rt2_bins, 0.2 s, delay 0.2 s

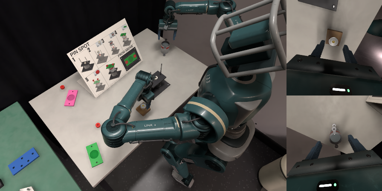R 550 -277 938, 0 0 -100, 79 61 0, 86. L 363 178 882, 0 1 -100, -99 11 0, 60. Base. Camera 1 602 1767, 37 -43 -83, -76 -65 0

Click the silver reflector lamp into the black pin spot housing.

0 130 127 121 128 128 128 56 128 128 128 128 128 128 117 128 128 128
